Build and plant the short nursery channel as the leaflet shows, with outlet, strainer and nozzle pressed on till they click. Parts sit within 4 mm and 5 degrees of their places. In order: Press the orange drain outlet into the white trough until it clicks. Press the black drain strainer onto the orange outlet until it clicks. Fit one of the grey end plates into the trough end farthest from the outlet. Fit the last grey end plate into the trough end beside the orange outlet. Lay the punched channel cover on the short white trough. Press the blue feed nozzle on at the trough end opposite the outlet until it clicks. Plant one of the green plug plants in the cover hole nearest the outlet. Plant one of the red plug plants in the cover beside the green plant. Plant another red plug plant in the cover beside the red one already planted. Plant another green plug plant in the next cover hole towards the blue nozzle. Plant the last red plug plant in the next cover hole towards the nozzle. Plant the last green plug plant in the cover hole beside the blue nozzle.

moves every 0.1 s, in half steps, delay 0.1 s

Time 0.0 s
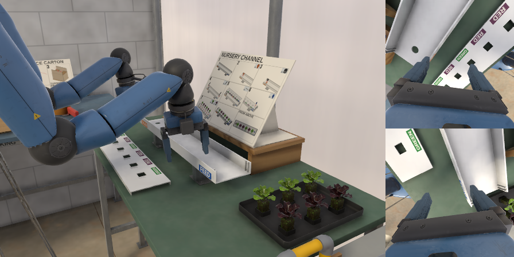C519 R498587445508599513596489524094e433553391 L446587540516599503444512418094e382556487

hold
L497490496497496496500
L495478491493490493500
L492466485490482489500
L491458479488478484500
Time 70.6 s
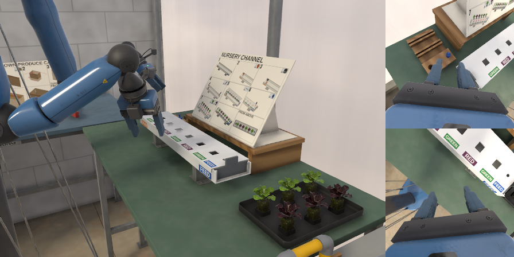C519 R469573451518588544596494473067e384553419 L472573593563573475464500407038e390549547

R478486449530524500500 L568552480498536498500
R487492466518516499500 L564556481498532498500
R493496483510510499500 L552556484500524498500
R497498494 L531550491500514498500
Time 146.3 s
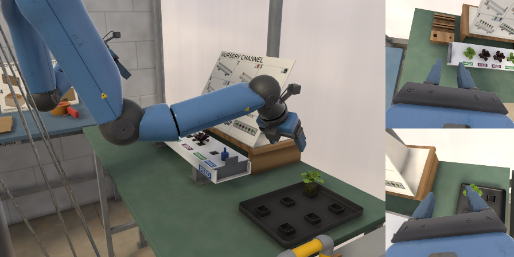C519 R572582447548575546568500427075e467547401 L436551567559577525539499408038e384553491

R558522465500534500500
R550526469500530500500
R533530477500522500500
R518528487500512500500
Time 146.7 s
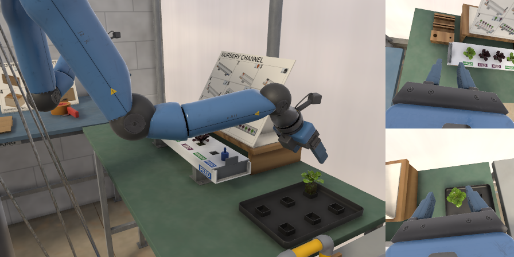C519 R584587440558575533549501413075e472544401 L436551567559577525539499408038e384553491

R507522495
R500512500
R498504500
R498502500
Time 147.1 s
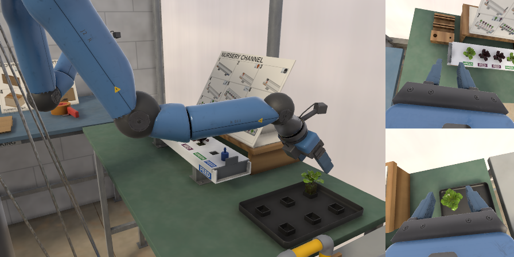C519 R585592439559575531546501411075e473544402 L436551567559577525539499408038e384553491

R500502500
hold
hold
hold
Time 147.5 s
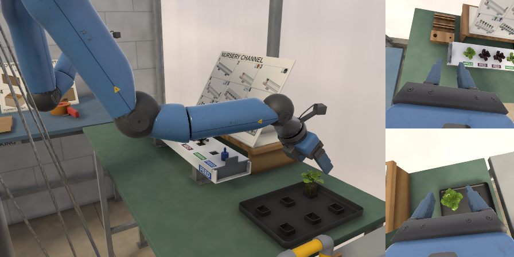C519 R585592439559575531546501411075e473544402 L436551567559577525539499408038e384553491

hold
hold
R498498500
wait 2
R500516502498502498500
R500532502
R500540502
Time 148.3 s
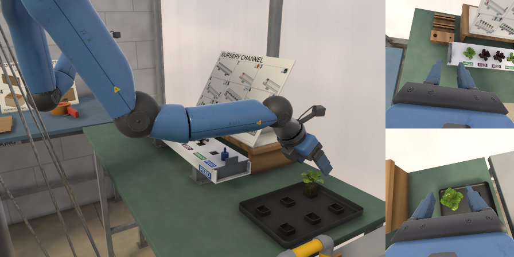C519 R585595439559575530545499411075e473544402 L436551567559577525539499408038e384553491

R500542500
R500534500
R500522500
R500512500
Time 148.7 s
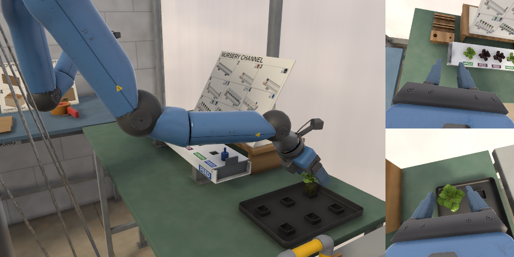C519 R585603439560575530545499411075e474543402 L436551567559577525539499408038e384553491

R498506500
R500502500
R500502500500500500497
hold
